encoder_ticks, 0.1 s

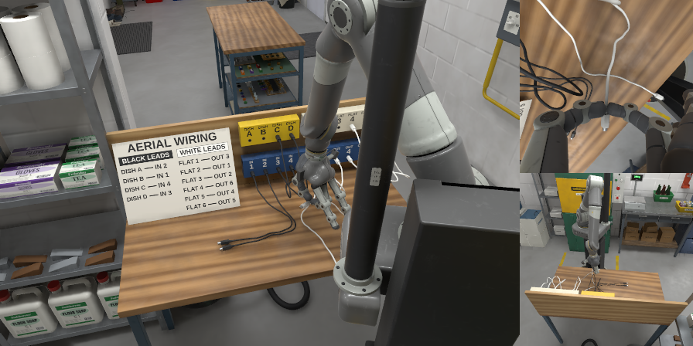R joints -60 30 -21 129 -142 -27 -31, 371 277 146, 1 4 -100, -63 -77 -4, 0, tips 0 -12 158, 30 124 157, 0 10 160, -30 126 156. Torso joints 883. Base. Camera -557 218 944, 78 18 -59, 20 -98 -4
1363,2392,1806,3517,431,1742,1698,0,0,-12,158,30,124,157,0,10,160,-30,126,156,883,0,0,2048

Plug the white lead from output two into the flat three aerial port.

1330,2337,1724,3510,412,1669,1802,0,0,-9,156,30,124,157,0,6,157,-30,126,156,883,0,0,2048
